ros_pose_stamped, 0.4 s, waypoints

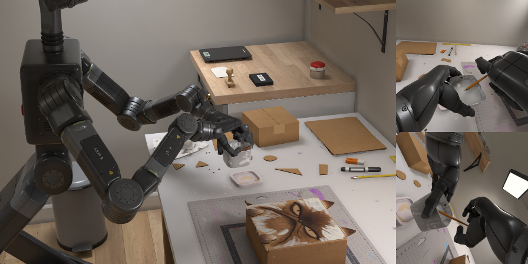R 554 -191 173, 65 -16 -74, 69 54 49, 14, tips 17 25 107, 17 66 108, 7 43 71, -10 42 62, -22 40 57. L 540 -126 140, 9 -69 -72, -99 -12 0, 83, tips 15 6 124, 21 -92 125, 4 -91 125, -13 -88 122, -27 -87 109. Camera 135 -1886 1031, 15 90 -42, 98 -18 -3
right_pose: {position: {x: 0.5538, y: -0.1910, z: 0.1729}, orientation: {x: 0.469, y: 0.807, z: 0.102, w: 0.344}}
right_gripper: {position: 0.0144}
right_thumb: {thumb_x: 0.0171, thumb_y: 0.0255, thumb_z: 0.1070}
right_index: {index_x: 0.0173, index_y: 0.0664, index_z: 0.1079}
right_middle: {middle_x: 0.0065, middle_y: 0.0432, middle_z: 0.0713}
right_ring: {ring_x: -0.0100, ring_y: 0.0415, ring_z: 0.0620}
right_little: {little_x: -0.0219, little_y: 0.0401, little_z: 0.0566}
left_pose: {position: {x: 0.5398, y: -0.1263, z: 0.1402}, orientation: {x: 0.694, y: -0.614, z: 0.282, w: 0.248}}
left_gripper: {position: 0.0830}
left_thumb: {thumb_x: 0.0148, thumb_y: 0.0064, thumb_z: 0.1243}
left_index: {index_x: 0.0209, index_y: -0.0919, index_z: 0.1250}
left_middle: {middle_x: 0.0040, middle_y: -0.0912, middle_z: 0.1252}
left_ring: {ring_x: -0.0129, ring_y: -0.0882, ring_z: 0.1215}
left_little: {little_x: -0.0272, little_y: -0.0867, little_z: 0.1092}

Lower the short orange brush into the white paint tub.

right_pose: {position: {x: 0.5463, y: -0.1899, z: 0.1821}, orientation: {x: 0.469, y: 0.807, z: 0.102, w: 0.344}}
right_gripper: {position: 0.0142}
right_thumb: {thumb_x: 0.0167, thumb_y: 0.0264, thumb_z: 0.1069}
right_index: {index_x: 0.0170, index_y: 0.0672, index_z: 0.1079}
right_middle: {middle_x: 0.0065, middle_y: 0.0434, middle_z: 0.0733}
right_ring: {ring_x: -0.0100, ring_y: 0.0415, ring_z: 0.0652}
right_little: {little_x: -0.0218, little_y: 0.0401, little_z: 0.0582}
left_pose: {position: {x: 0.5397, y: -0.1262, z: 0.1409}, orientation: {x: 0.694, y: -0.614, z: 0.283, w: 0.249}}
left_gripper: {position: 0.0684}
left_thumb: {thumb_x: 0.0156, thumb_y: -0.0036, thumb_z: 0.1263}
left_index: {index_x: 0.0208, index_y: -0.0841, index_z: 0.1253}
left_middle: {middle_x: 0.0040, middle_y: -0.0870, middle_z: 0.1248}
left_ring: {ring_x: -0.0125, ring_y: -0.0873, ring_z: 0.1216}
